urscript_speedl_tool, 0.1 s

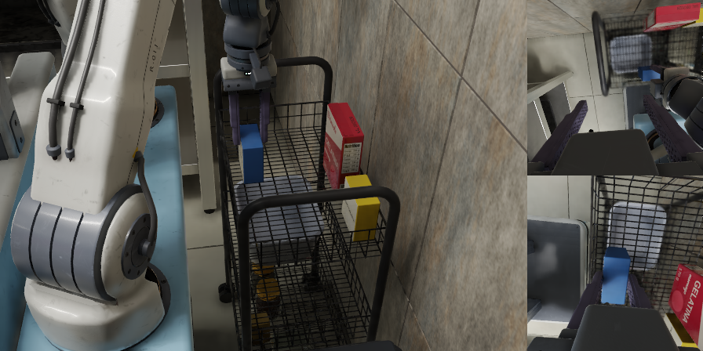R -24 545 797, 0 100 1, 99 0 15, 34. L -31 341 915, 0 100 0, 15 0 -99, 80. Camera 1129, 0 62 78, 100 0 0

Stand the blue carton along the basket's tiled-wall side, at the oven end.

speedl(in_tool([0.057, 0.157, -0.005, 0.01, 0.15, 0.00]), a=5) # right
rq_move(165) # right
speedl(in_tool([0.000, 0.000, 0.000, 0.00, 0.00, 0.00]), a=5) # left
rq_move(0) # left
